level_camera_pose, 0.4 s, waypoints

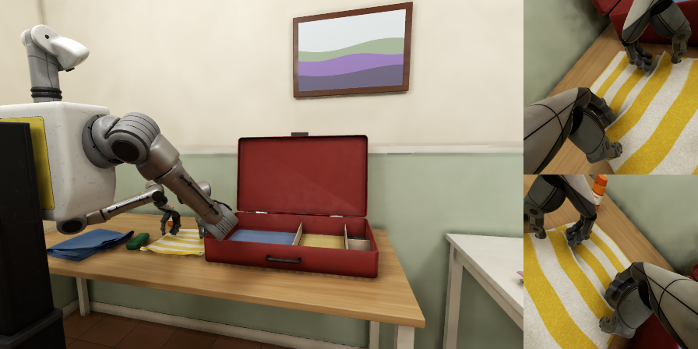R -296 465 1277, 1 97 -26, -5 26 96, 40, tips 14 23 134, 25 79 135, 6 79 135, -12 79 131. L -466 465 1324, -16 97 -21, -58 -26 -77, 40, tips 14 -23 134, 25 -79 135, 7 -79 135, -12 -79 131. Base. Camera 509, 0 14 99, 100 2 0
R426616569501597474495526596040t500500500i500500500m500500500r500500500 L384616581484597479442474423040t500500500i500500500m500500500r500500500 B500500500

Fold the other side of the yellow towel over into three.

R427615572501597474495526596040t500499500i500501500 L384615583484597479442474423040t500501500i500501500
